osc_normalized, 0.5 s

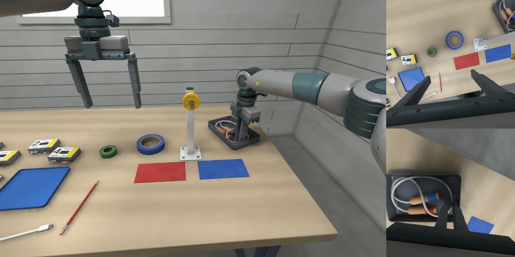R 764 -176 23, 0 0 -100, -94 -35 0, 14. L 609 235 259, 0 0 -100, 0 -100 0, 128. Camera 146 2 468, 85 2 -53, 2 -100 0

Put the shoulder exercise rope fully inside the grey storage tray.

[0.122, 0.014, 0.409, 0.002, -0.070, -0.001, 0.78, 0.000, 0.000, 0.000, 0.000, 0.000, 0.000, -1.00]
